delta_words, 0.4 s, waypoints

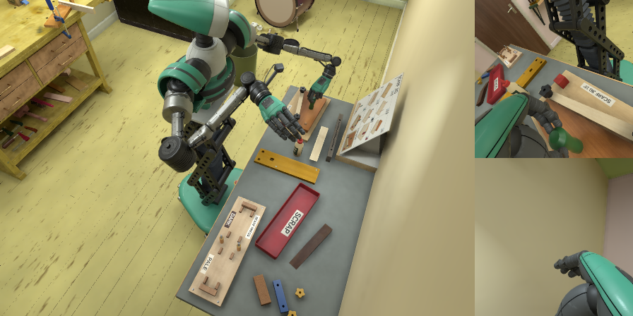R 184 764 672, 68 57 -47, -1 -63 -78, 96, tips 15 -12 123, 21 106 124, 4 106 125, -13 107 122, -28 104 102. L 418 1256 1328, 0 100 0, 71 0 71, 26, tips 16 -26 124, 24 -67 126, 6 -67 125, -10 -43 56, -22 -42 51. Base. Camera 1375, 0 81 59, 100 0 0

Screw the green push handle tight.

R right 0 tipaway 0t500500500r500500500 L up 1 ccw 16 open 3t500501500i500499500m500499500r500500500l501500500 B500501500
